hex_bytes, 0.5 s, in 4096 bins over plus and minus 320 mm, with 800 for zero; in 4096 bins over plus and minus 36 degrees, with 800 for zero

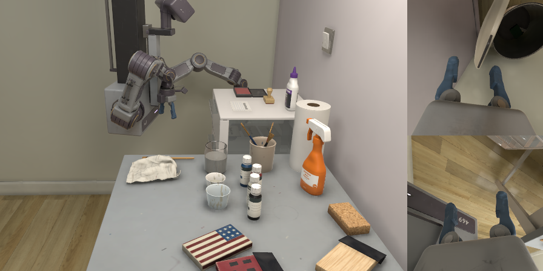R -150 576 1576, 0 100 0, 71 0 -71, 72. L 267 725 2012, 30 95 3, -90 27 35, 57. Base. Camera 1381, 1 40 92, 100 -2 0

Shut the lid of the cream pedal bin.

8008008008008008000008308959238A18027CB7DA800800800
